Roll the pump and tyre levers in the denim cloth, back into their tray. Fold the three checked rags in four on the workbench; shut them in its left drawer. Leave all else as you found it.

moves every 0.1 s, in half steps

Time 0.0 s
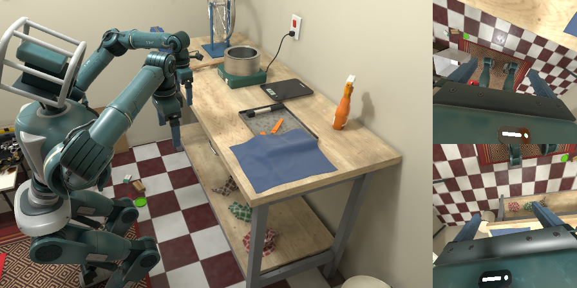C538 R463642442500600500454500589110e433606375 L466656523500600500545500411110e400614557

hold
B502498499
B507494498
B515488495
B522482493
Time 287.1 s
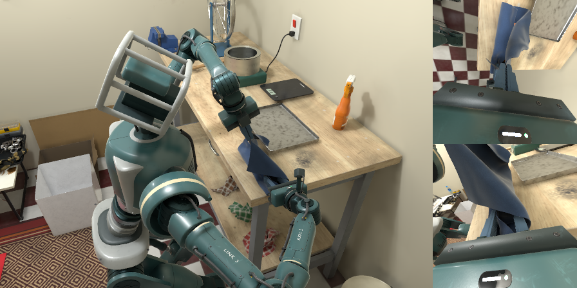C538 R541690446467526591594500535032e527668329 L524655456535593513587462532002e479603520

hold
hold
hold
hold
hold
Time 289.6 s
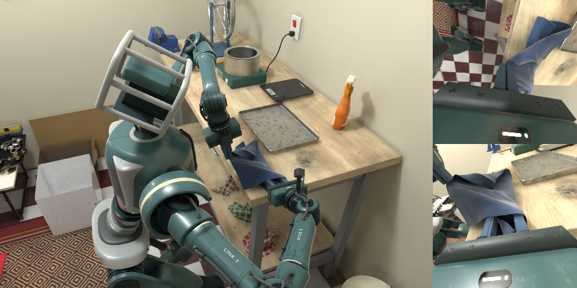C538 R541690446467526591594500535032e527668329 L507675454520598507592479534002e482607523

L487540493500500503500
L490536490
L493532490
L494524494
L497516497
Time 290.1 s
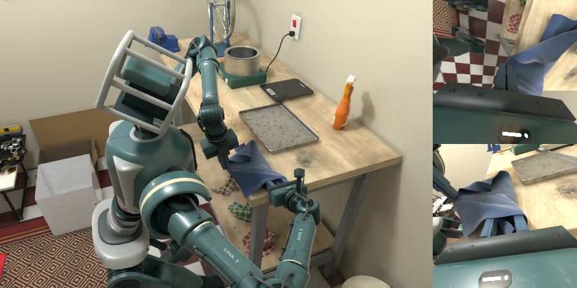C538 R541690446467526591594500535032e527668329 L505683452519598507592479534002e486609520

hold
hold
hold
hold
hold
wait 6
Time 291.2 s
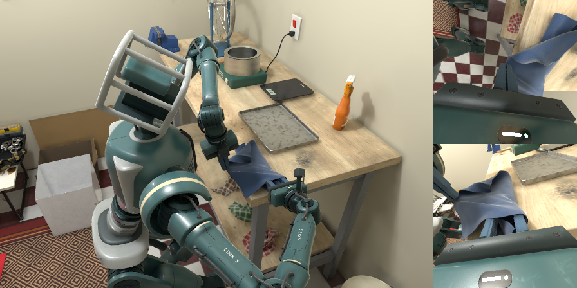C538 R541690446467526591594500535032e527668329 L505684452519598507592479534002e486609520

hold
hold
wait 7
L499504499
L499508499
L499514499
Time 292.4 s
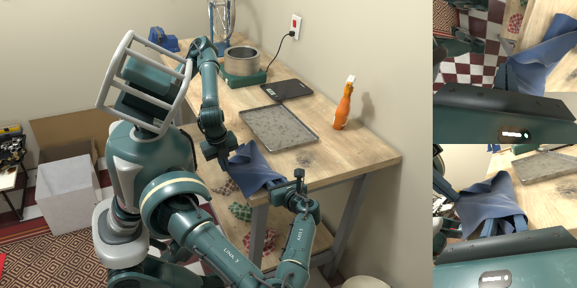C538 R541690446467526591594500535032e527668329 L505685451519598507592479534002e486609519

L500520497
L503526497
L504528499
L504528499
L504528499
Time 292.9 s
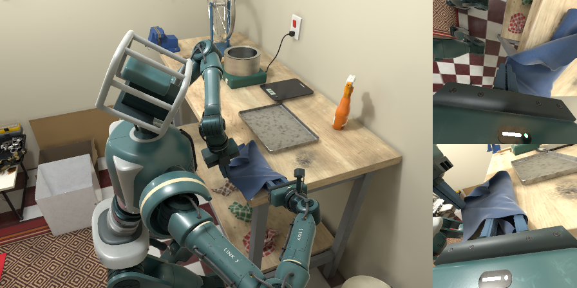C538 R541690446467526591594500535032e527668329 L506691451519598507592480534002e489612517

L506526500
L506522500
L506516500
L503510500
hold
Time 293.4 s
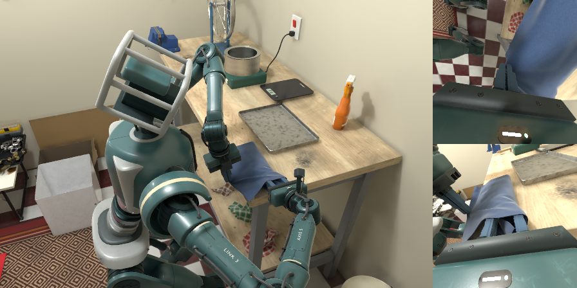C538 R541690446467526591594500535032e527668329 L507697451519598507592479534002e492614516

hold
hold
L500500500500500500516
hold
hold
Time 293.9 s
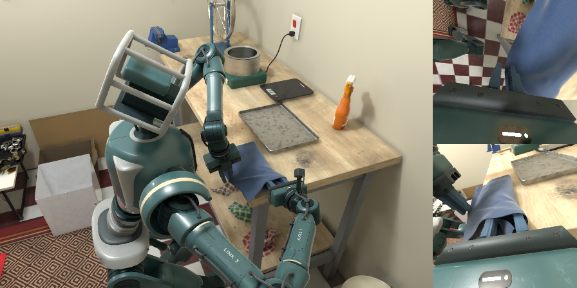C538 R541690446467526591594500534032e527668329 L507697451520598507592479534018e492614516

hold
hold
hold
L499494499
L499488499
L496476498
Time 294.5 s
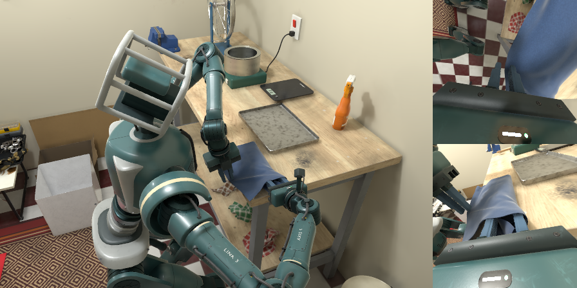C538 R541690446467526591594500534032e527668329 L507695451519598507592479534018e491613516

L494466500e483482505
L497458500e479480507
L500454500
L507450504
L517446509
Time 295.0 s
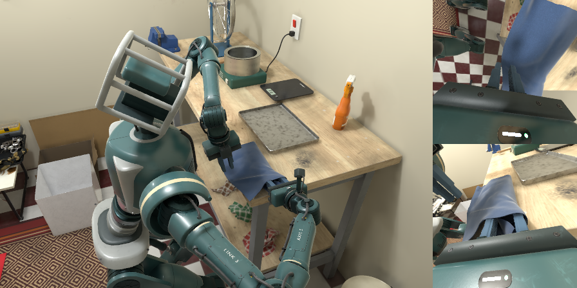C538 R541690446467526591594500535032e527668329 L507684451519598507592479534018e486609519

L528450515
L535460519499500501500
L541472522496500510500
L543484525492500521500
L542494526492500524500
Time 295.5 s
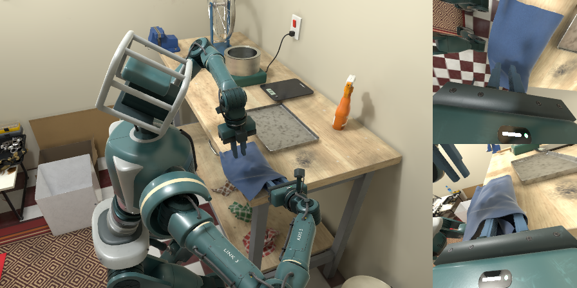C538 R541690446467526591594500534032e527668329 L518674457509600503593491535018e486613525

L536500523494500520500
L525500515495500513500
L515500510497500506500
L507500504500500503500
hold
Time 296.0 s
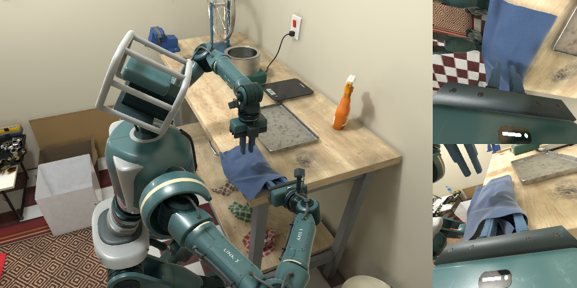C538 R541690446467526591594500534032e527668329 L523673460500600500594500535018e489618528

L500500500500500500500
L500500500
hold
L501500499500500500540
L504500502500500500540
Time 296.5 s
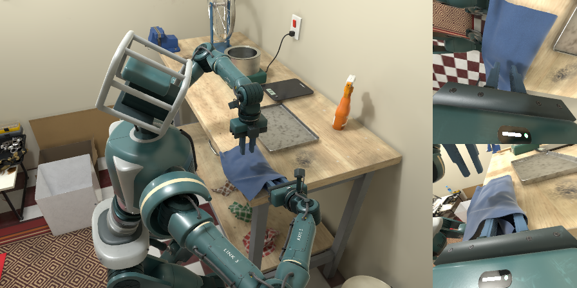C538 R541690446467526591594500534032e527668329 L523673460500600500594500535022e489618528

L507502502500500500540
L513504505500500500540
L520504506500500500540
L524506508500500500540
L524506508500500500540
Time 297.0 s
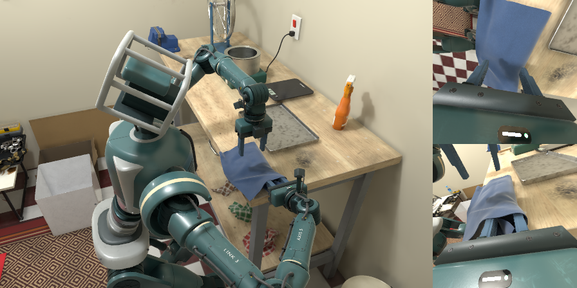C538 R541690446467526591594500534032e527668329 L528675461500600500594500535072e490619527

L525506509
L527506508
L523506506e503500494
L518504505
L511502503
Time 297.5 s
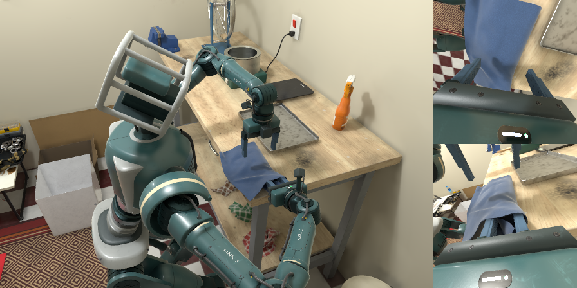C538 R541690446467526591594500535032e527668329 L534676463500600500594500535098e492621526

L507502502
hold
L501500501
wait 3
L500502500
L500506500
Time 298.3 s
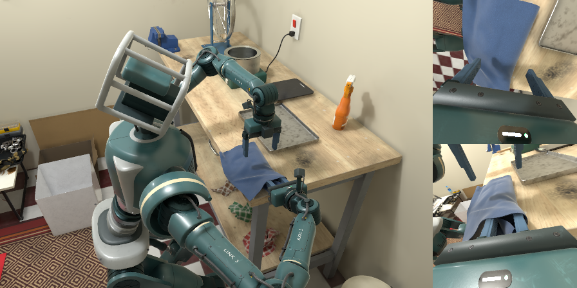C538 R541690446467526591594500534032e527668329 L534676463500600500594500535098e492621526

L500514500
L500520500
L500522500
L500524500
L501524499
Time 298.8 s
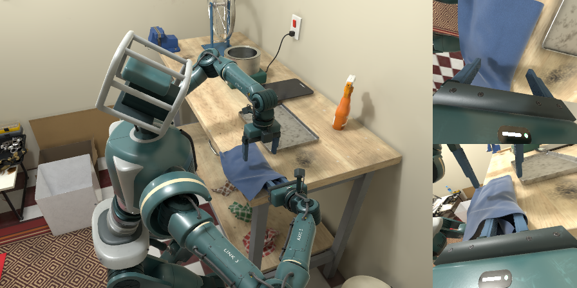C538 R541690446467526591594500534032e527668329 L534681464500600500594500535098e493623527

L501524499
L500526500501500499500
L500526500
L500524500
L500524500
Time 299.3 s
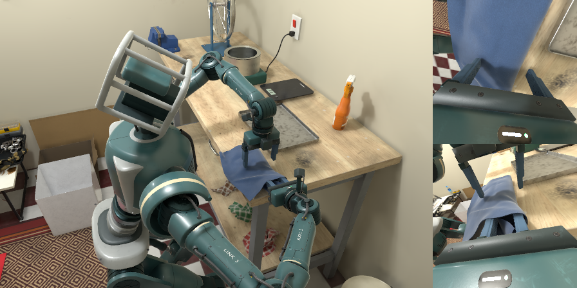C538 R541690446467526591594500534032e527668329 L535688463500600500594499535098e495626527

L500524500
L500520500
L500514500
L500508500
hold
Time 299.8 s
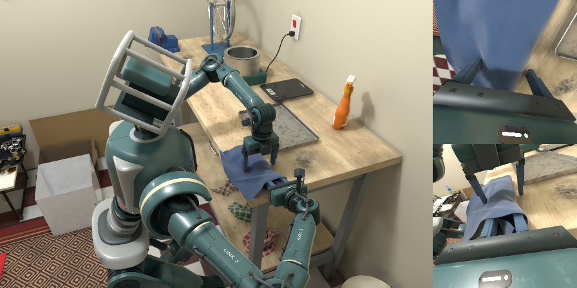C538 R541690446467526591594500534032e527668329 L535693463500600500594500535098e496628527

hold
L500500500
hold
hold
hold
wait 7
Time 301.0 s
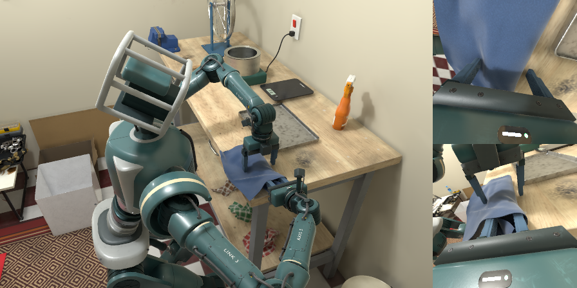C538 R541690446467526591594500534032e527668329 L535693463500600500594500535098e496628527

L503502500
hold
L501502501
hold
hold
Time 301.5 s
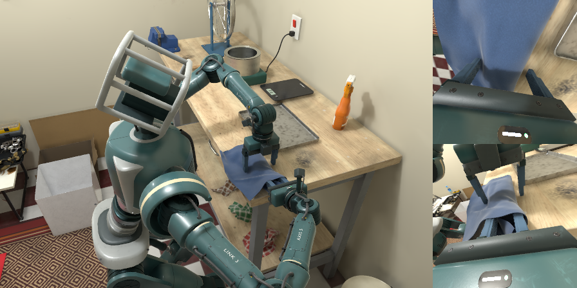C538 R541690446467526591594500534032e527668329 L535693464500600500594500535098e496628527

hold
hold
R500500500500500500505 L500500500500500500495
hold
L500500500500500500495
L500500500500500500495
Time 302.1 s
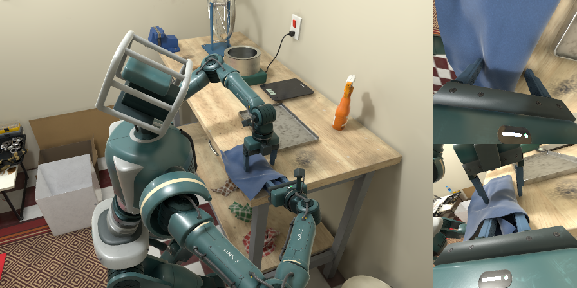C538 R541690446467526591594500535037e527668329 L535693464500600500594500535091e496628527

L500500500500500500495
L500500500500500500495
L500500500500500500495
L500500500500500500495
L500502500500500500495
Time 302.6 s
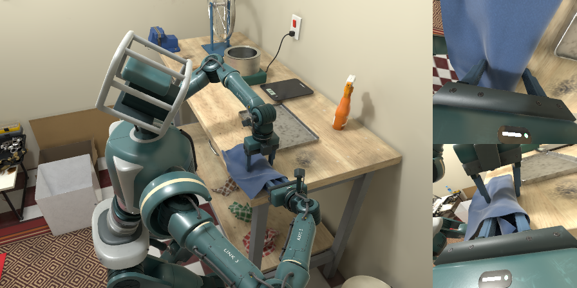C538 R541690446467526591594500534037e527668329 L535693464500600500594500535078e496628527

L500502500500500500495
L500500500500500500495
L500500500500500500495
L501500499500500500495
L501500499500500500495
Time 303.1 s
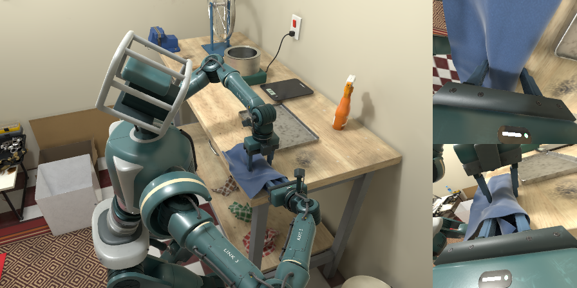C538 R541690446467526591594500534037e527668329 L535694463500600500594500535066e496629527

L500500500500500500495
hold
L501500501501500499495
hold
L500500500500500500495
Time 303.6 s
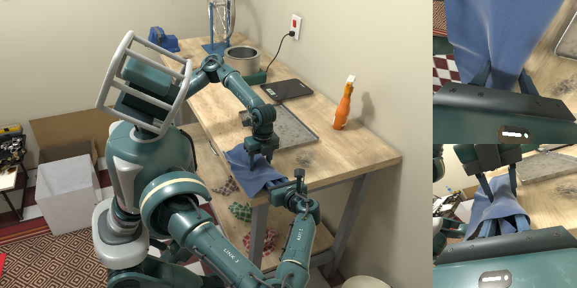C538 R541690446467526591594500534037e527668329 L535693464500600501594499535057e496628527

hold
L500502500499500499495
hold
L500500500500500500495
L500500500
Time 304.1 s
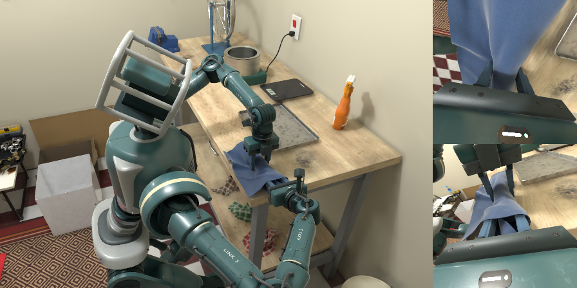C538 R541690446467526591594500534037e527668329 L535693464501600500594499535044e496628527

L500500500500500500495
hold
L500500500500500500495
hold
L500502500500500500495
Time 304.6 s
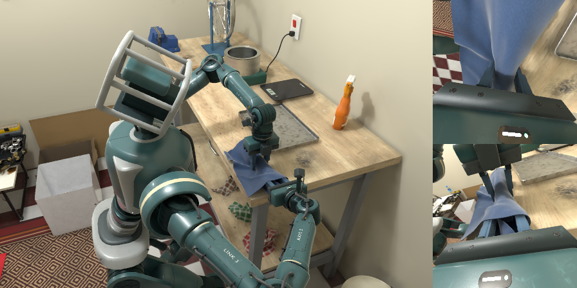C538 R541690446467526591594500535037e527668329 L535693464501600500594500535039e496628527

hold
L501502501500500500495
hold
L500504500500500500495
L500504500
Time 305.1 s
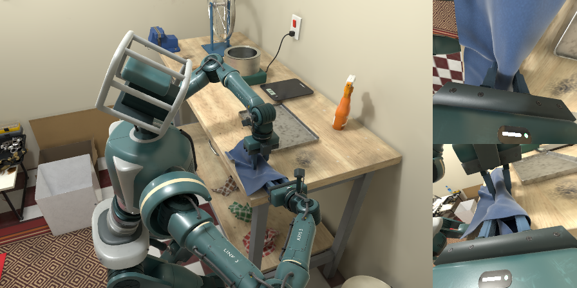C538 R541690446467526591594500534037e527668329 L535693463501600500594499534030e496628527

hold
hold
L501506501501500501495
hold
L500504500500500500495
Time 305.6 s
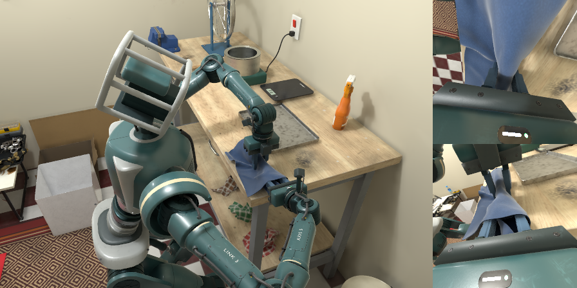C538 R541690446467526591594500535037e527668329 L535693463500600500594500534027e496628527

hold
hold
hold
hold
hold
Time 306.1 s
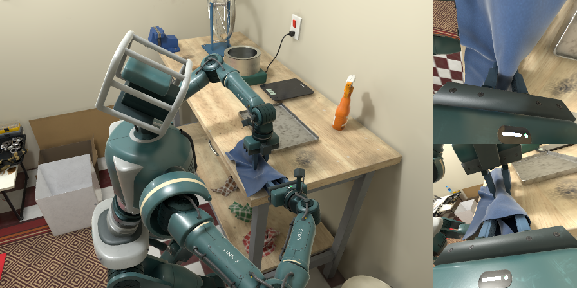C538 R541690446467526591594500534037e527668329 L535693463501600500594500534026e496628527

hold
R502500496
R503500492
R507498485
R509494478
